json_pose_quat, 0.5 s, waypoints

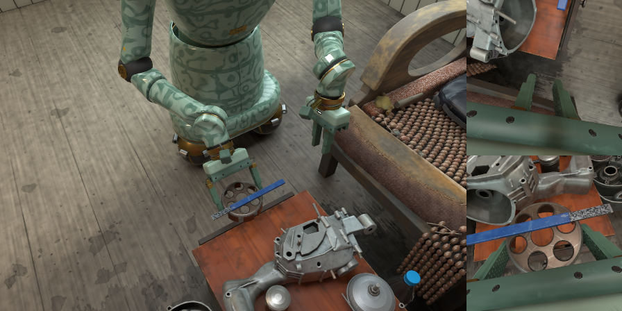R 584 -237 115, 71 -1 -71, 0 -100 1, 107. L 593 -1 196, 20 -13 -97, -98 -1 -20, 28. Camera 1001 -471 907, -55 29 -79, 49 87 -3
{"right": {"position": [0.584, -0.237, 0.115], "rotation": [0.003, 0.924, 0.000, 0.382], "gripper": 0.107}, "left": {"position": [0.593, -0.001, 0.196], "rotation": [0.027, -0.700, 0.704, -0.118], "gripper": 0.028}}

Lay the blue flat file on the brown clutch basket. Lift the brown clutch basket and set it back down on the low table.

{"right": {"position": [0.629, -0.298, 0.070], "rotation": [0.003, 0.923, 0.000, 0.384], "gripper": 0.097}}
